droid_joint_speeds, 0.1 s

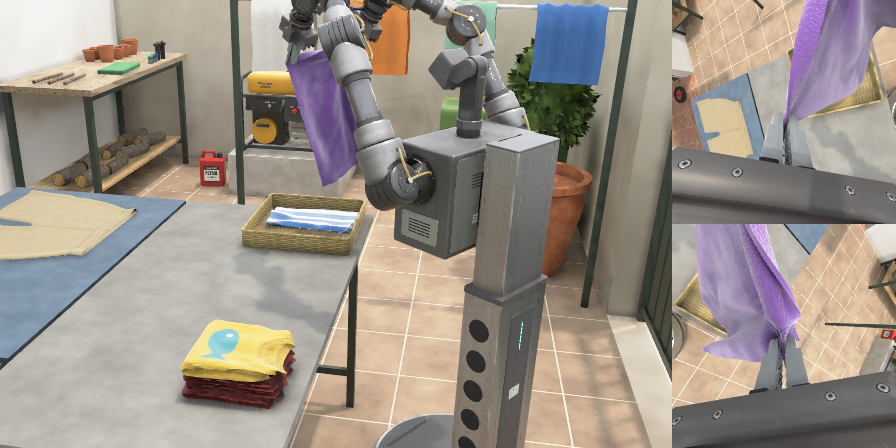R joints 151 2 -125 53 -74 50 55, 599 -119 598, 50 15 -85, 86 -8 50, 6. L joints 151 1 -128 52 -73 53 55, 603 111 598, 49 -16 -86, -87 -8 -49, 4. Torso joints 687. Base. Camera -1020 1482 923, 67 -64 -37, -69 -73 1

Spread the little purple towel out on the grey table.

[0.11, 0.17, 0.21, 0.27, -0.06, -0.18, 0.09, 0.96, 0.12, 0.07, 0.17, 0.21, -0.08, -0.13, 0.09, 1.00, 0.000, 0.012, 0.000, 0.13]
